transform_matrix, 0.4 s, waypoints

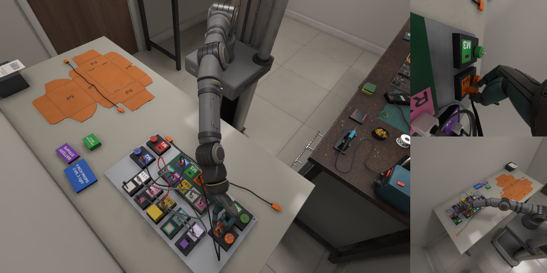R 598 472 47, 69 16 -71, -26 97 -4, 4, tips 13 29 104, 14 53 107, 6 38 53. Base. Camera 748 511 696, -45 -36 -82, -67 74 5
matrix: -0.678 -0.258 0.688 0.598 -0.208 0.965 0.158 0.472 -0.705 -0.036 -0.708 0.047; gripper: 0.004; thumb: 0.013 0.029 0.104; index: 0.014 0.053 0.107; middle: 0.006 0.038 0.053
base: 0.000 0.000 0.000

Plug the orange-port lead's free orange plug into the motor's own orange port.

matrix: -0.680 -0.259 0.686 0.598 -0.203 0.966 0.163 0.470 -0.705 -0.029 -0.709 0.042; gripper: 0.000; thumb: 0.014 0.044 0.099; index: 0.016 0.033 0.100; middle: 0.006 0.037 0.053
